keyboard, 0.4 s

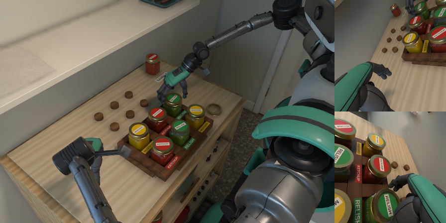R 55 689 806, 0 100 -1, -94 0 -34, 84, tips 15 -2 124, 24 96 125, 6 97 126, -10 40 66, -22 39 60. L -173 623 419, -1 100 0, 15 0 -99, 90, tips 15 6 124, 23 -99 125, 6 -99 126, -10 -40 66, -22 -39 60. Base. Camera 812, 3 69 72, 100 -4 0

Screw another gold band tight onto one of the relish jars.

R> d2 f1 w2 x17 thumb 0 10 0 index 0 -11 0 middle 0 -11 0
